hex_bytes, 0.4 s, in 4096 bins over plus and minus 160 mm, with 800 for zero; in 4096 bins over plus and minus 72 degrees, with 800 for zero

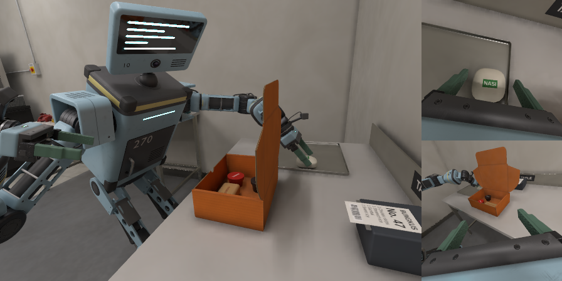R -295 134 457, 90 34 27, 30 -4 -95, 110. L 345 335 775, 57 77 -28, -44 0 -90, 100. Base. Camera 376, -2 30 95, 100 8 0

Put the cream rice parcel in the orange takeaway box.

8008008008008008000007B680684B80080080016C800800800
